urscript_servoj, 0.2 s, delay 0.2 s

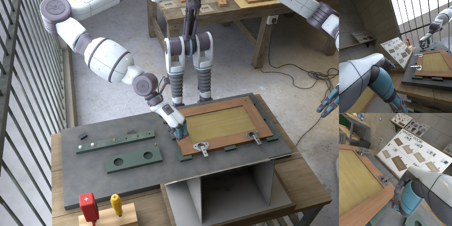R joints 92 70 -106 115 45 -28 46, 635 -278 94, 14 11 -98, 89 42 18, 0, tips 24 47 133, 28 66 135, 9 54 89. L joints 52 53 -34 83 111 -68 -43, 712 318 191, -4 -42 -91, -55 76 -33, 119, tips 21 14 152, 30 -130 154, 6 -130 154. Torso joints 556. Base. Camera 1407 -522 1078, -67 18 -72, 26 96 0
servoj([1.6034, 1.2267, -1.8572, 2.0068, 0.7843, -0.4847, 0.7945]) # right
rq_move(255) # right
set_thumb([0.024, 0.047, 0.133]) # right
set_index([0.028, 0.066, 0.135]) # right
set_middle([0.009, 0.054, 0.089]) # right
servoj([0.9131, 0.9247, -0.5856, 1.4441, 1.9371, -1.1851, -0.7568]) # left
rq_move(0) # left
set_thumb([0.021, 0.014, 0.152]) # left
set_index([0.030, -0.130, 0.154]) # left
set_middle([0.006, -0.130, 0.154]) # left
set_torso([0.556])
set_base([0.000, 0.000, 0.0000])

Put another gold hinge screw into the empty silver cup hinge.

servoj([1.7510, 1.2416, -2.0430, 1.9536, 1.1184, -0.2821, 0.2368]) # right
rq_move(240) # right
set_thumb([0.024, 0.038, 0.133]) # right
set_index([0.026, 0.077, 0.135]) # right
set_middle([0.009, 0.054, 0.093]) # right
